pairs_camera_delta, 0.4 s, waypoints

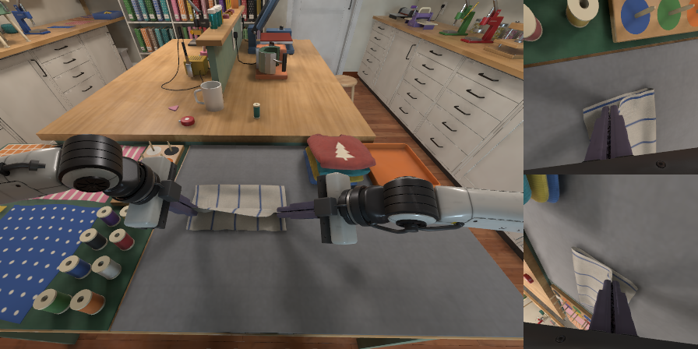R 54 94 482, -63 21 74, 0 96 -27, 2. L -177 90 490, 18 41 90, 0 -91 41, 2. Base. Head 0 46. Camera 1262, 0 -70 -72

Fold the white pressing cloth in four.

R: position x=+0 y=+3 z=+0 rotation rx=+0.2 ry=+0.1 rz=+0.0 grip=-2 | L: position x=+0 y=+3 z=+0 rotation rx=-0.1 ry=+0.0 rz=+0.1 grip=-1 | base forward=+0 left=+0 turn_left=+0.0 | head pan=+0.0 tilt=+0.1
